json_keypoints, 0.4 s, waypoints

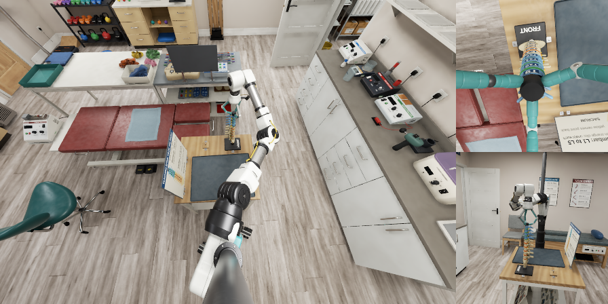R 220 -780 1194, 0 0 -100, 24 97 0, 24, tips 0 -18 167, 16 10 167, -15 9 167. Base. Head -69 61. Camera -5 -75 2029, 17 -44 -88, -94 -35 0
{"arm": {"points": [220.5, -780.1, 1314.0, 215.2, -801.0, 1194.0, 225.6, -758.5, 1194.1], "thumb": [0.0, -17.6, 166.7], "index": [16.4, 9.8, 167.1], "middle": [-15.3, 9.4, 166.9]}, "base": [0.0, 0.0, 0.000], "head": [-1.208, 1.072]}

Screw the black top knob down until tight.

{"arm": {"points": [219.8, -780.5, 1315.4, 205.9, -783.9, 1195.4, 233.6, -776.1, 1195.5], "thumb": [0.0, -8.6, 161.8], "index": [5.2, 1.2, 160.1], "middle": [-4.0, 2.2, 160.4]}, "base": [0.1, 0.0, 0.000]}
